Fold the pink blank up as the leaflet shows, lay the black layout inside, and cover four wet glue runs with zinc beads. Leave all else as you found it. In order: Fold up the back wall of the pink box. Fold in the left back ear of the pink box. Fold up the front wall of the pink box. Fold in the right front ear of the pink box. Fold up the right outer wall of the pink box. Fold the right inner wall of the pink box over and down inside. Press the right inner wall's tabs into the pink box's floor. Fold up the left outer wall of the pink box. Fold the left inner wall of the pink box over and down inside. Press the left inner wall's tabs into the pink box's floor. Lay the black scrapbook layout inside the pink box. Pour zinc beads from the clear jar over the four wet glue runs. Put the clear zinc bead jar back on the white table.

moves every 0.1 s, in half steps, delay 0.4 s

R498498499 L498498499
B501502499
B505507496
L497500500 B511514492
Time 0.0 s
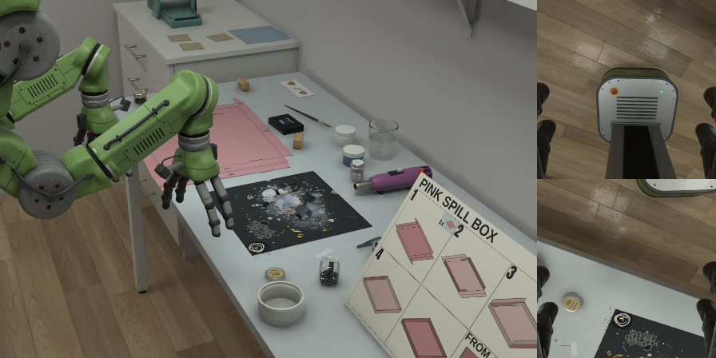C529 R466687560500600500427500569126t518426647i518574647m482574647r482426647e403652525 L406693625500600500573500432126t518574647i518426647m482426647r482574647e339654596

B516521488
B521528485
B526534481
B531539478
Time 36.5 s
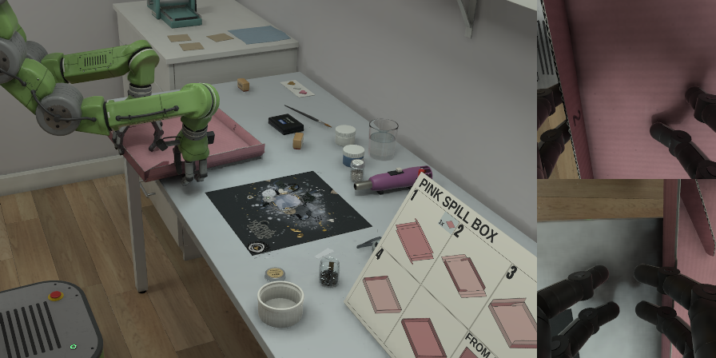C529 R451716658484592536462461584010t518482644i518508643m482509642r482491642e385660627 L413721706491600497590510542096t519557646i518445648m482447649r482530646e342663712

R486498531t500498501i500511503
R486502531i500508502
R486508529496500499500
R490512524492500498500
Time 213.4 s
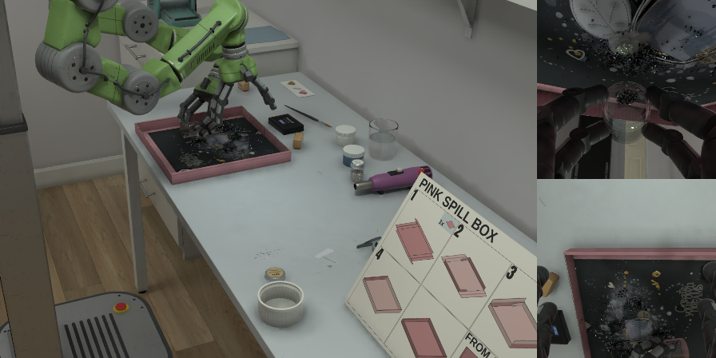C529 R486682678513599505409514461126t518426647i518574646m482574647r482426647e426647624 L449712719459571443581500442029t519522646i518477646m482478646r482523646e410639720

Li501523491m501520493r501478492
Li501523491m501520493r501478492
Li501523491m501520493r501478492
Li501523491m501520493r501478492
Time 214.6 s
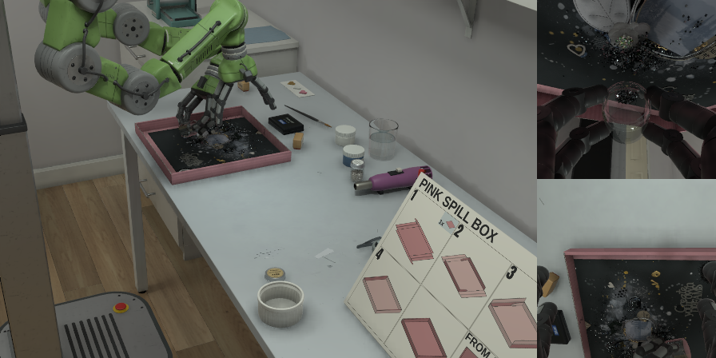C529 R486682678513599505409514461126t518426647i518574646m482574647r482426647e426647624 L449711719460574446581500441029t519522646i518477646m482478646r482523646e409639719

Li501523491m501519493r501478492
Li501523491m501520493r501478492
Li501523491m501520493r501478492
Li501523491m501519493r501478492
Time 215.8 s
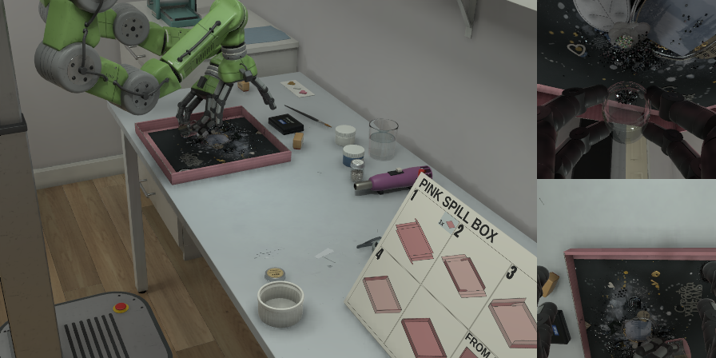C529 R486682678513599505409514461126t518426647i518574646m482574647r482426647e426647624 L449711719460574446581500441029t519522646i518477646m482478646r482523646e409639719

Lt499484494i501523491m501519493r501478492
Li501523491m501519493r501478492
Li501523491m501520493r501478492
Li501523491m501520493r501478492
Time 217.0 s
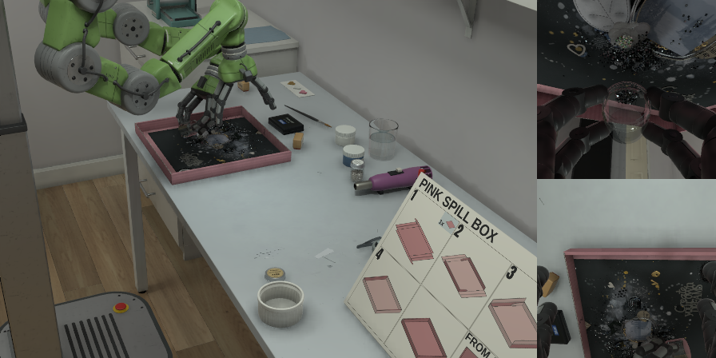C529 R486682678513599505409514461126t518426647i518574646m482574647r482426647e426647624 L449711719460574446581500441029t518522646i518477646m482478646r482522646e409639719

hold
hold
hold
hold
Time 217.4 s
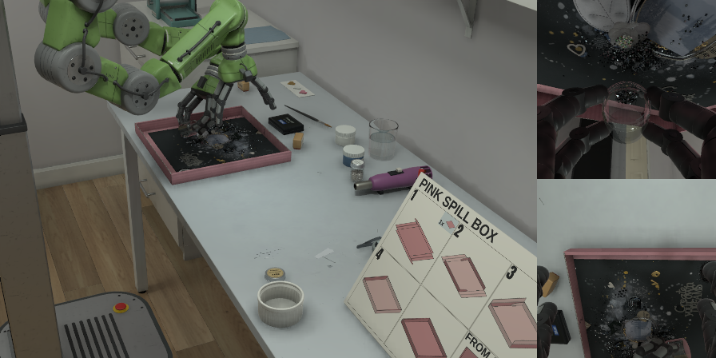C529 R486682678513599505409514461126t518426647i518574646m482574647r482426647e426647624 L449711719460574446581500441029t518522646i518477646m482478646r482522646e409639719

hold
hold
hold
hold
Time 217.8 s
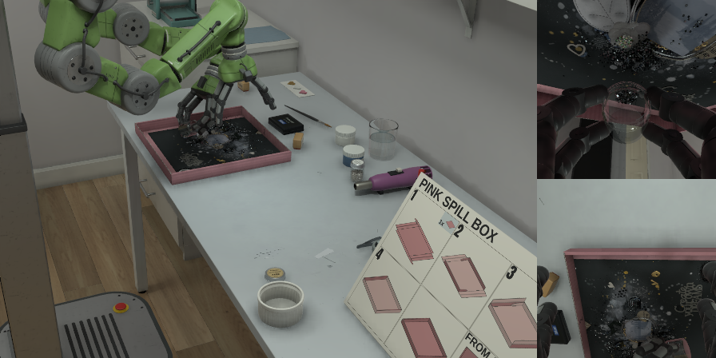C529 R486682678513599505409514461126t518426647i518574646m482574647r482426647e426647624 L449711719460574446581500441029t518522646i518477646m482478646r482522646e409639719

hold
hold
hold
hold
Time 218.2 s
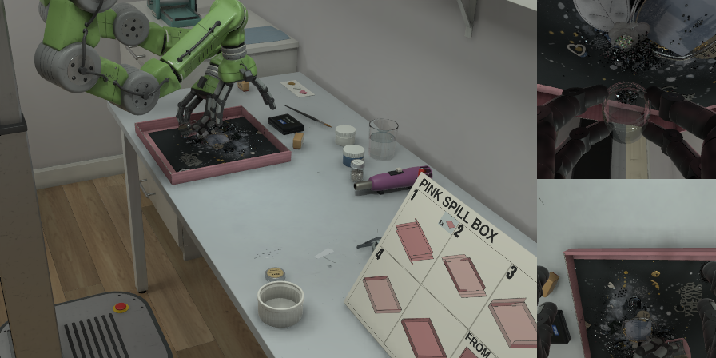C529 R486682678513599505409514461126t518426647i518574646m482574647r482426647e426647624 L449711719460574446581500441029t518522646i518477646m482478646r482522646e409639719

hold
hold
hold
hold
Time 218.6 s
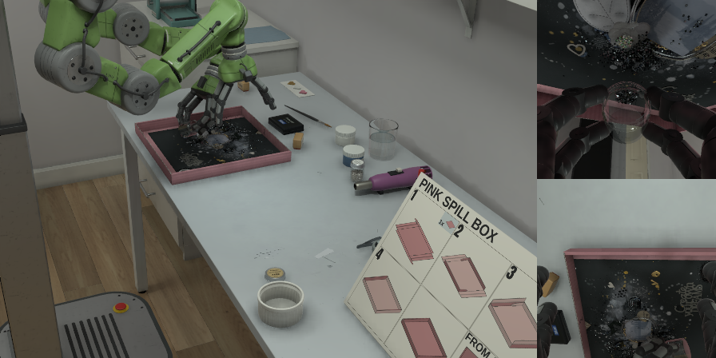C529 R486682678513599505409514461126t518426647i518574646m482574647r482426647e426647624 L449711719460574446581500441029t518522646i518477646m482478646r482522646e409639719

hold
hold
hold
hold
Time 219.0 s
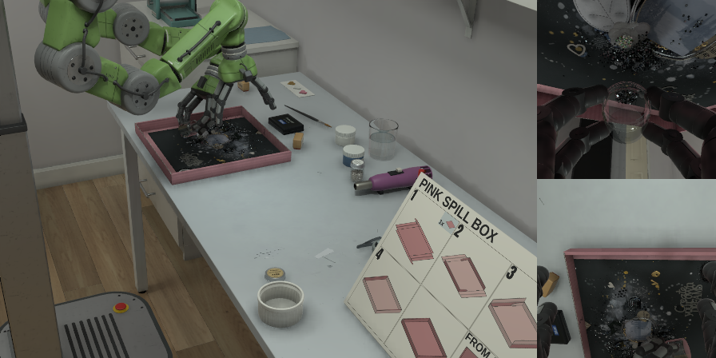C529 R486682678513599505409514461126t518426647i518574646m482574647r482426647e426647624 L449711719460574446581500441029t518522646i518477646m482478646r482522646e409639719

L499496498506500495500
L499492498514500488500
L497488495522502482500
L498486493527504479500
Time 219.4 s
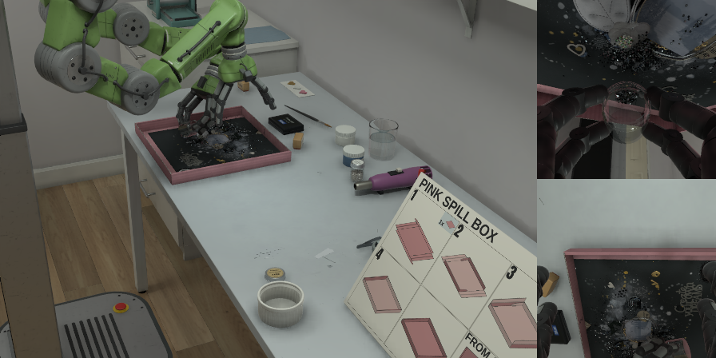C529 R486682678513599505409514461126t518426647i518574646m482574647r482426647e426647624 L449711719460574446581500441029t518522646i518477646m482478646r482522646e409639719

L498486491530504478500
R499498496 L500486492532504476500
R502500486 L500486494532504476500
R504500472 L500486494530504478500
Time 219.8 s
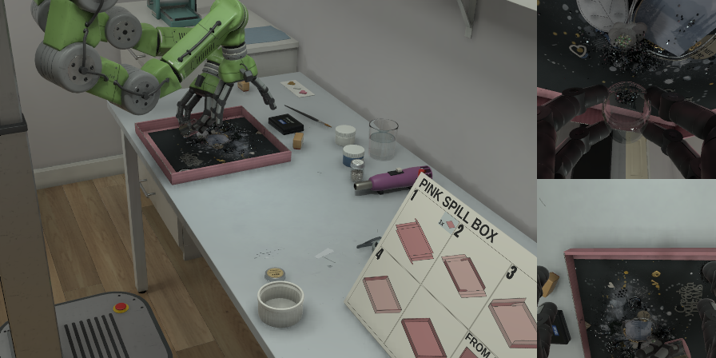C529 R486682678513599505409514461126t518426647i518574646m482574647r482426647e426647624 L449710719469585458580499440029t518522646i518477646m482478646r482522646e400641713

R503500461 L501486490528506477500
R504500457 L506486487528506475500
R507502450 L511486484526508474500
R510502440 L516486480524512474500
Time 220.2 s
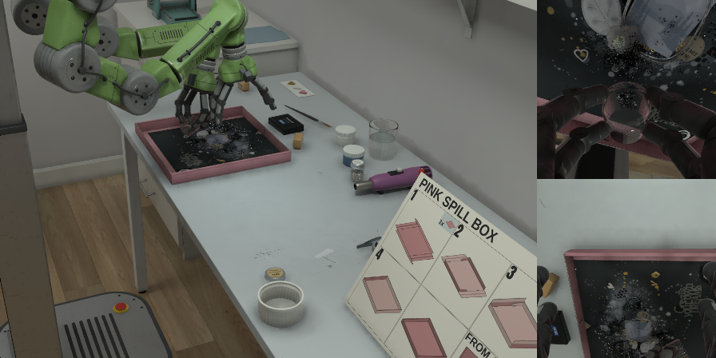C529 R487682676513599505409514461126t518426647i518574646m482574647r482426647e425647623 L450707718482596477578500438029t518522646i518477646m482478646r482522646e387645705

R509502436 L522484475523514473500
R508502438 L525484472521516473500
R508502438 L530484469521518473500
R509502436 L533486468519518472500
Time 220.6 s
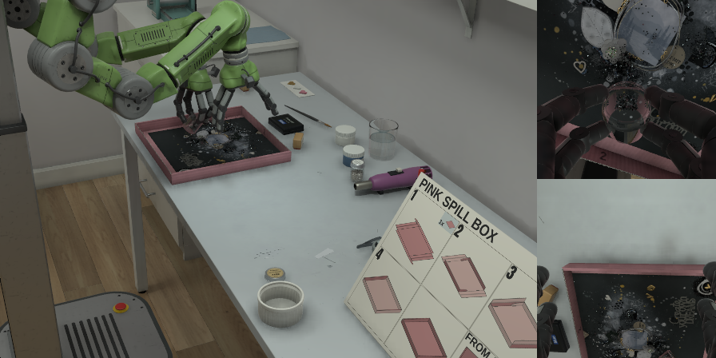C529 R488682666513599506409514461126t518426647i518574646m482574647r482426647e422648618 L452705716500600497575499434029t518522646i518477646m482478646r482522646e376648701

R508502438 L533484468519518470500
R510502438 L532484470519520470500
R508502438 L533484468519520472500
R508500438 L534486469519520472500
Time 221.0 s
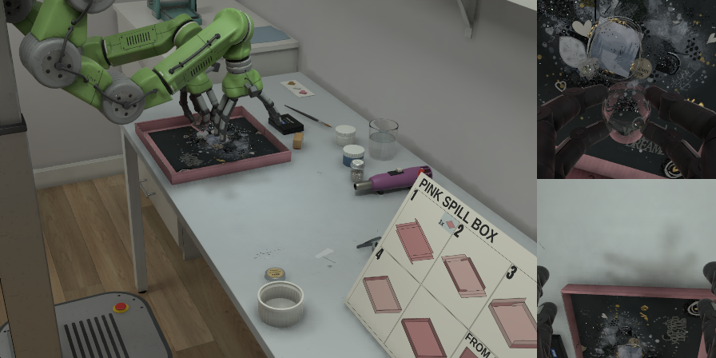C529 R490683653513599506409514461126t518426647i518574646m482574647r482426647e419648614 L459701711520597512566496425029t518522646i518477646m482478646r482522646e370651700

R508500438 L537486467519520472500
R508502438 L539486466519520472500
R508502438 L545488461516520474500
R508502438500498500500 L551488457513518477500
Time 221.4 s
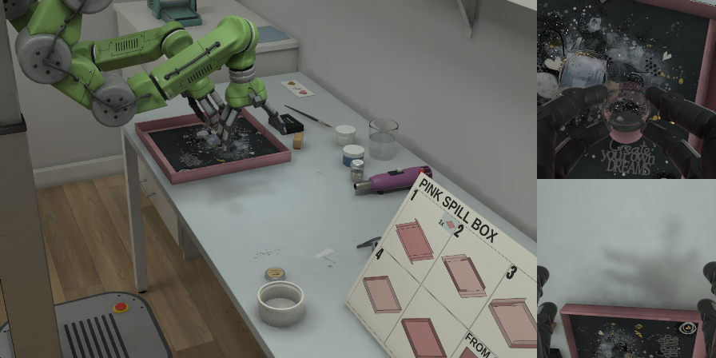C529 R492683639513599506409514461126t518426647i518574646m482574647r482426647e416648611 L467698704541589521554496416029t518522646i518477646m482478646r482522646e365653701

R508502438 L557490450511518478500
R508502438 L564490446508520479500
R508502446 L570494442507520483500
R506500454 L575494439505520485500
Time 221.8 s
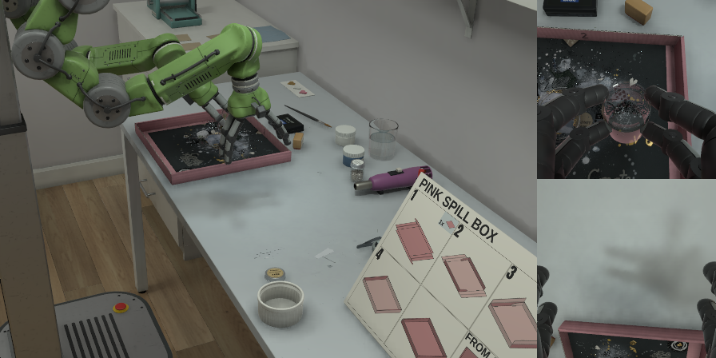C529 R495684625513599506409514460126t518426647i518574646m482574647r482426647e415648610 L478695696561575525539498408029t518522646i518477646m482478646r482522646e366655701

R505500462 L580494434502520486500
R503500468 L583494433502520486500
R502500480 L585492433502520486500
L582494435502520488500
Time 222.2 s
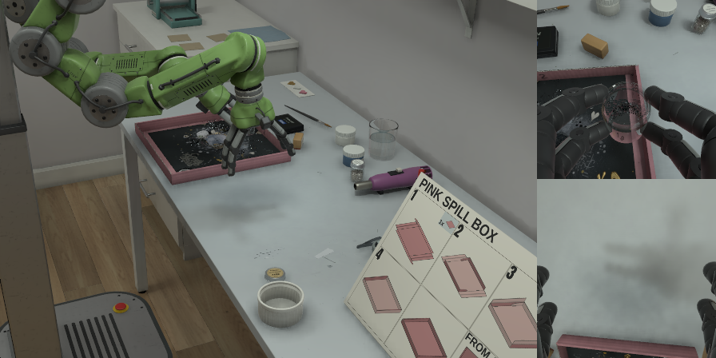C529 R497684614512599507410514460126t518426647i518574646m482574647r482426647e416647609 L492693685572566521528500404029t518522646i518477646m482478646r482522646e376657698

L569494445501516490500
L549494461500512492500
L525496478499508496500
hold
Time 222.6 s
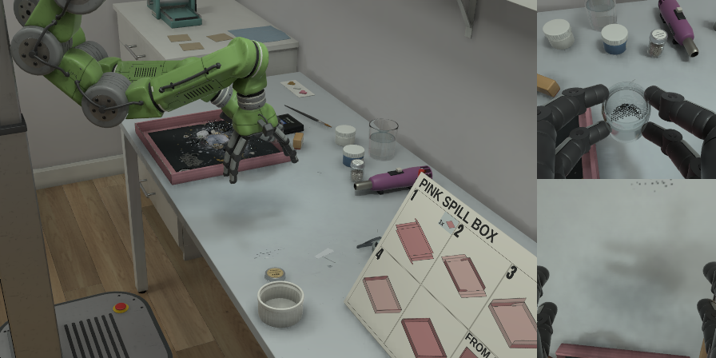C529 R498685608512599506410514460126t518426647i518574646m482574647r482426647e417647609 L510692671581558511514500401029t518522646i518477646m482478646r482522646e390656692

hold
hold
L499500502
L499500502
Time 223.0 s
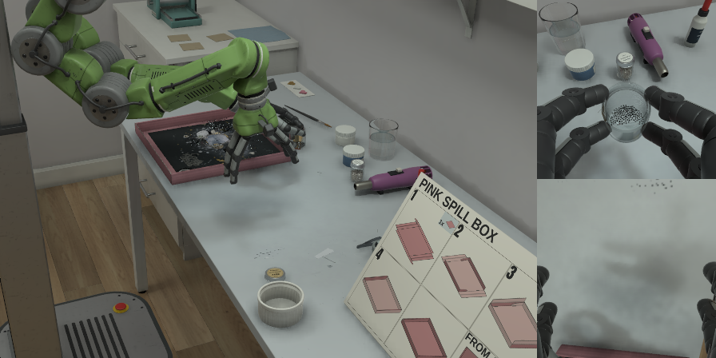C529 R498685608512599506410514460126t518426647i518574646m482574647r482426647e417647609 L519691663584554505506500400029t518522646i518477646m482478646r482522646e396655689

hold
R497498503
hold
hold
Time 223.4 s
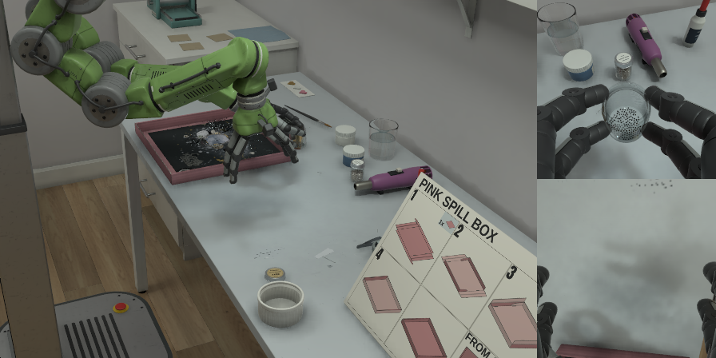C529 R498684608513599506410514460126t518426647i518574646m482574647r482426647e417647609 L519691663584554505506500400029t518522646i518477646m482478646r482522646e396655689

hold
hold
hold
hold
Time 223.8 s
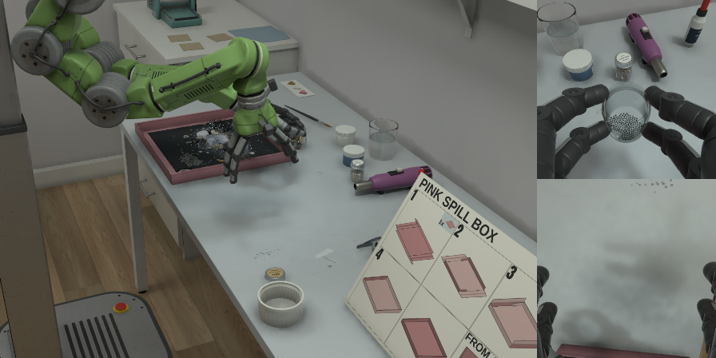C529 R498684609513599506410514460126t518426647i518574646m482574647r482426647e417647609 L519691663584554505506500400029t518522646i518477646m482478646r482522646e396655689

hold
hold
hold
hold
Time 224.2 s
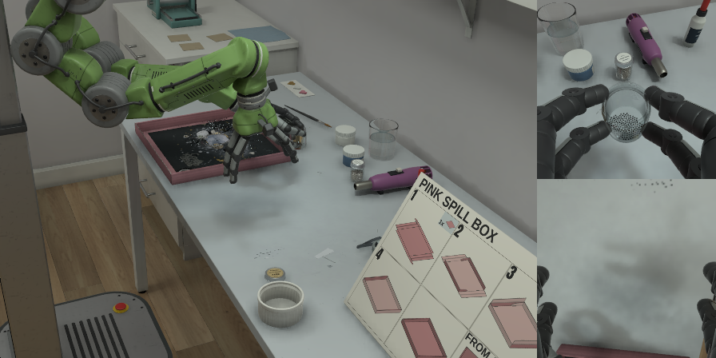C529 R498685609512599506409514460126t518426647i518574646m482574647r482426647e417647609 L519691663584554505506500400029t518522646i518477646m482478646r482522646e396655689

hold
hold
B500498498
B499491492
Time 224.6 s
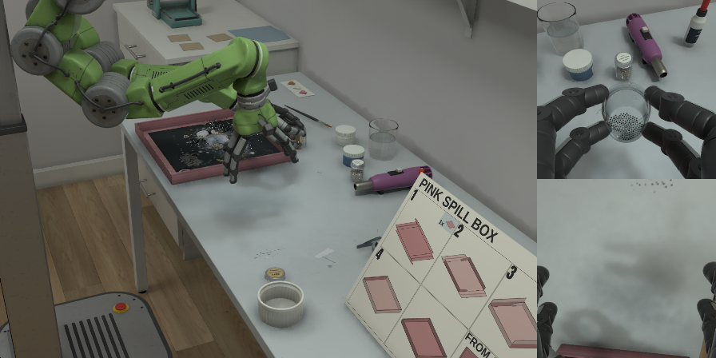C529 R498684609513599506409514460126t518426647i518574646m482574647r482426647e417647609 L519691663584554505506500400029t518522646i518477646m482478646r482522646e396655689

B498480482
B497468472
B496458464
B494451457
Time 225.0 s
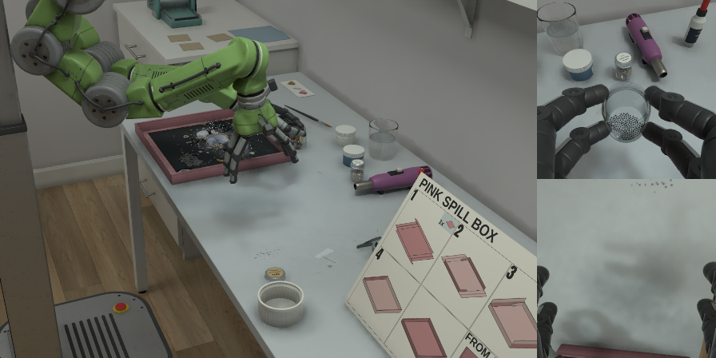C529 R497684607513599506409514461126t518426647i518574646m482574647r482426647e417647607 L520691661584554504505500400029t518522646i518477646m482478646r482522646e396655688

B493447452
R496498499 B493444450
B493444451
B493447453
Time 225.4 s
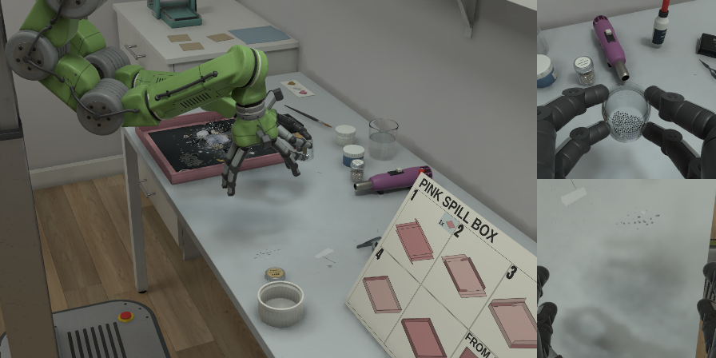C529 R498684584513599505406514468126t518426647i518574646m482574647r482426647e417647587 L525691636584554497497500400029t518522646i518477646m482478646r482522646e405655670

B494452457
B495459463
B496468471
B498479481
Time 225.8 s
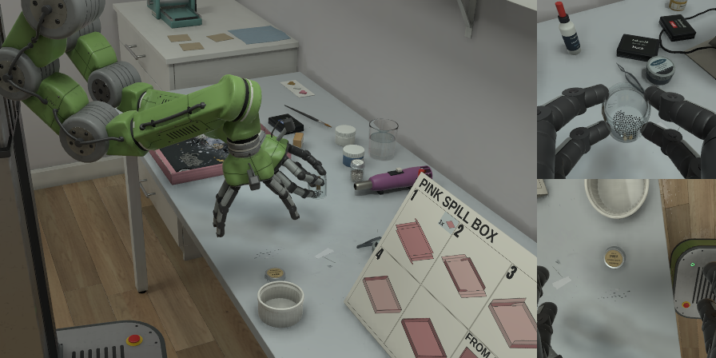C529 R493685538514599503402514484126t518426647i518574646m482574647r482426647e414647559 L527691585582555484481500402029t518522646i518477646m482478646r482522646e414655642

B499491492
hold
hold
hold
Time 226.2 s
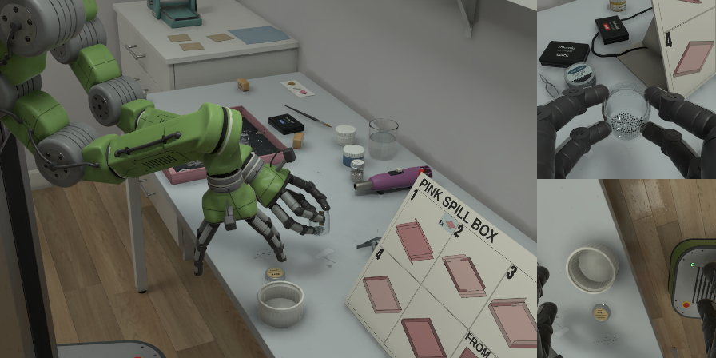C529 R487685515514599502401514492126t518426647i518574646m482574647r482426647e410647542 L525691559581555478473501404029t518522646i518477646m482478646r482522646e417656625

hold
hold
hold
hold
